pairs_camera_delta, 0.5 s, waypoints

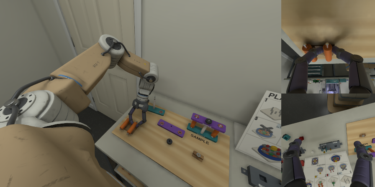R 388 218 111, 0 78 62, -67 -46 58, 126, tips 0 -74 146, 0 74 147. L -30 169 618, -25 94 25, 84 34 -42, 17, tips 0 16 145, 0 -17 146. Base. Head 48 39. Camera 549, 0 -78 -63

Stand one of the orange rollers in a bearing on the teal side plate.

R: position x=+0 y=+0 z=+0 | L: position x=+27 y=-36 z=-9 rotation rx=+14.3 ry=+3.4 rz=-5.6 grip=-15 thumb thumb_x=+0 thumb_y=-13 thumb_z=-5 index index_x=+0 index_y=+21 index_z=-9 | base forward=+0 left=+0 turn_left=+0.0
